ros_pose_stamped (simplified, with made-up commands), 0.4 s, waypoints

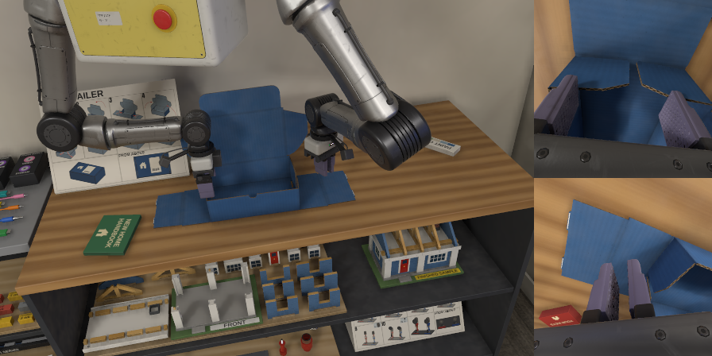R 216 -270 108, 0 0 -100, -83 55 0, 14. L 125 37 85, -1 0 -100, 94 35 -1, 88. Base. Camera -807 -489 824, 77 29 -58, 29 -95 -9
right_pose: {position: {x: 0.2159, y: -0.2697, z: 0.1078}, orientation: {x: -0.472, y: 0.882, z: 0.002, w: 0.001}}
right_gripper: {position: 0.0136}
left_pose: {position: {x: 0.1254, y: 0.0374, z: 0.0853}, orientation: {x: -0.571, y: -0.821, z: 0.002, w: 0.002}}
left_gripper: {position: 0.0877}
base: {forward: 0.0000, left: 0.0000, turn_left: 0.000}

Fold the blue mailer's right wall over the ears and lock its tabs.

right_pose: {position: {x: 0.2722, y: -0.3265, z: 0.0643}, orientation: {x: -0.322, y: 0.947, z: -0.001, w: 0.001}}
left_pose: {position: {x: 0.1263, y: 0.0389, z: 0.0782}, orientation: {x: -0.571, y: -0.821, z: 0.000, w: 0.001}}
left_gripper: {position: 0.0880}
